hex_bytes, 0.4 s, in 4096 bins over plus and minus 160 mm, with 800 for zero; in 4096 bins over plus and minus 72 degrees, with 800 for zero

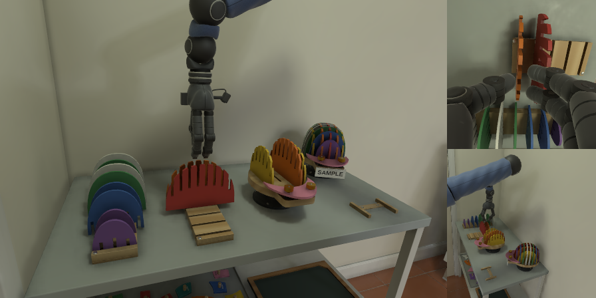R -56 242 708, 1 100 -4, 32 -4 -95, 14, tips 0 -19 176, 15 17 178, -15 17 178. Camera 1216, 2 32 95, 100 -5 0

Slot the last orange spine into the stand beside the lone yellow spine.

8037F183C800800800E85800800800800800800800800800
